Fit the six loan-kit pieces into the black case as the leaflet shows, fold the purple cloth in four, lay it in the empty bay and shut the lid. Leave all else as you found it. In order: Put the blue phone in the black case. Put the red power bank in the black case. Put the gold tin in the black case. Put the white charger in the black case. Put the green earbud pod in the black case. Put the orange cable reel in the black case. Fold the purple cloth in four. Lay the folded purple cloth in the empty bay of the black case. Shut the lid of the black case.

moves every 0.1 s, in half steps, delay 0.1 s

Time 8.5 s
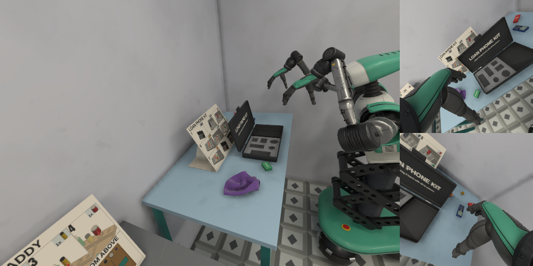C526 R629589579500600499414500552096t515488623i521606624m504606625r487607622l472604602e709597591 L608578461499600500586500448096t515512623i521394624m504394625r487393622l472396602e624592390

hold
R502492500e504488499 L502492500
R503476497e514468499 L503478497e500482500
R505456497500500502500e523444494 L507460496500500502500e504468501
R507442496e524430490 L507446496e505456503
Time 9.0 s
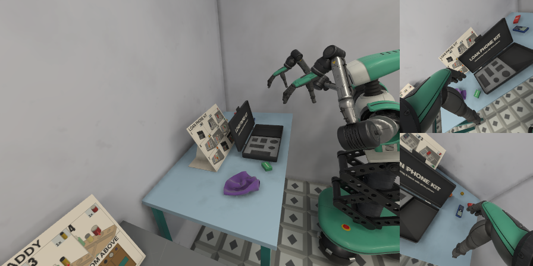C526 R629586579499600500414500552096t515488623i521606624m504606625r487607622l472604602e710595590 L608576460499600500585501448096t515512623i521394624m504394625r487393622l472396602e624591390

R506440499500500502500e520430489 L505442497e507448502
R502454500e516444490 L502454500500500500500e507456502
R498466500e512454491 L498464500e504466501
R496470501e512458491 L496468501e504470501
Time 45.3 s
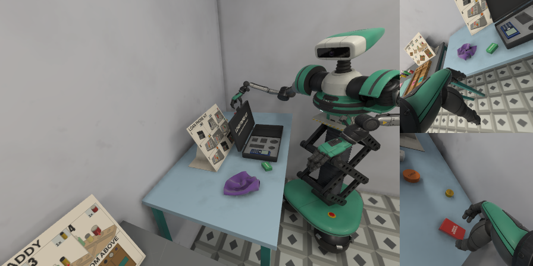C526 R568643658500600500400500495052t515506625i524574625m506572626r490541560l479540555e661618622 L613633409500600500599500486096t515512623i521394624m504394625r487393622l472396602e718579382

Rt500493500i499511500m500513500r500500502l500499503
Rt500488500i500514500m500515500r500500502
Rt500486499i500516500m500517500r500500502
Rt500489498i500515500m500517499r500500502l500500502
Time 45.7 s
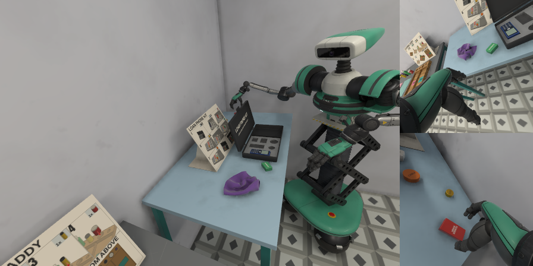C526 R568643658500600500400500495072t515499625i524587625m506587626r490541563l479539558e661618622 L612633409500600500599500486096t515512623i521394624m504394625r487393622l472396602e718579382

Rt500493499i499510500m500514500
Rm500508500r500499501
Ri500504499r500499501
R500502498t500504501i500498500m500497499
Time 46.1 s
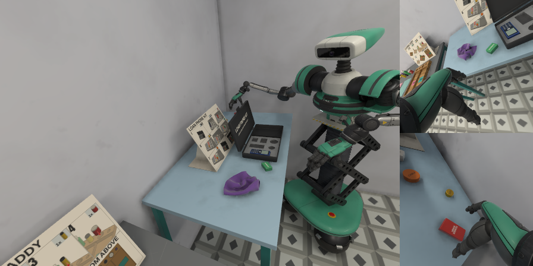C526 R568643658500600500400500495096t515487623i523603625m507606626r490541565l478539560e661618622 L612633409500600500599500486096t515512623i521394624m504394625r487393622l472396602e718579382

R500516498t500510502i500492501m500491500
R499532496t500514502i500488501m500488500
R499554496t500512501i500489500m500488500
R499568494i500492499m500490500
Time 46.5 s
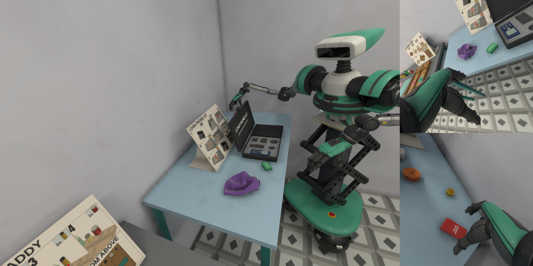C526 R568647658500600500400500495085t515496624i523595626m507597625r490540566l478539560e662619621 L613633409500600500599500486096t515512623i521394624m504394625r487393622l472396602e718579382

R501564496i500498499m500495500
R501546498t500502498i501499500m500497500
R500524500500498500500t500498500i500497500m500497500r500500499l501500499
Rt500499500i500499500m500499500r500500501l501500500
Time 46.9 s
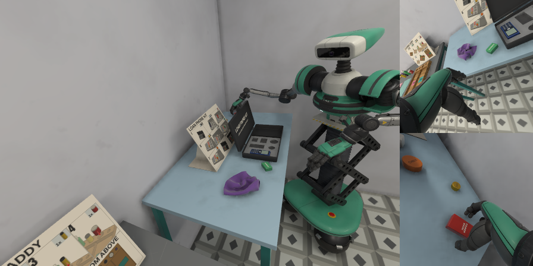C526 R568659657500600500400500495069t515504625i523588625m506588625r490540566l478539560e663623619 L612633409500600500599500486096t515512623i521394624m504394625r487393622l472396602e718579382

Rt500501500r500500501
Rt500505500i500499500m500499500r500500499l500501499
Rt500505500i500499500r500500497l500500498
Rt500501500i500501500m500501500r499500500l500500501
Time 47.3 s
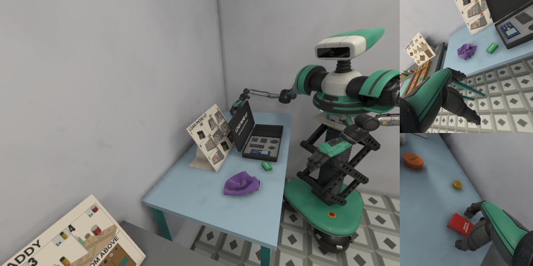C526 R567660657500600500400500494065t515506625i523586625m506586625r490540565l479539559e662623619 L612633409500600500599500486096t515512623i521394624m504394625r487393622l472396602e718579382

Ri500501500r500500501l500500501
hold
Rt500501500i500497500m500497500
Rt500506500i500491500m500491500
R502498501t500510500i500488500m500488500
Rt500510500i500488500m500488500
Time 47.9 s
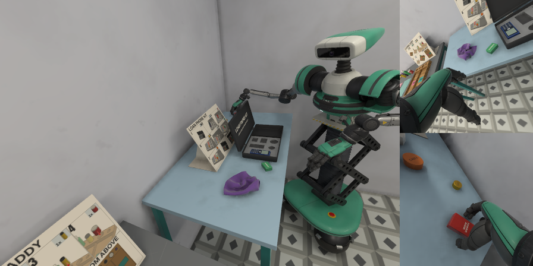C526 R568660657500600500400500494056t515510625i523581625m506581625r490540566l479539559e662623619 L612633409500600500599500486096t515512623i521394624m504394625r487393622l472396602e718579382

Rt500510500i500488500m500488500
Rt500510500i500495500m500495500
Rt500501500
Rt501514496i499493498m500493497r500500499l500500499
Rt503529491i498485496m499485494r500500497l500500497
